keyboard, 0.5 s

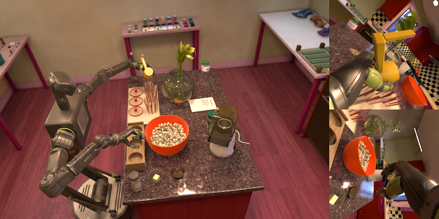R -216 1068 940, 71 70 -6, 32 -25 91, 42, tips 15 19 124, 24 75 125, 6 76 125, -10 40 66, -21 39 59. L -214 1143 1749, 30 7 -95, -95 -2 -31, 68, tips 16 -7 125, 21 -89 126, 4 -90 126, -13 -91 121, -28 -85 109. Base. Camera 2267, -5 66 75, 100 7 0

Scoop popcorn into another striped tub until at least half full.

L> a3 r18 s31 i15 e12 j4 x15
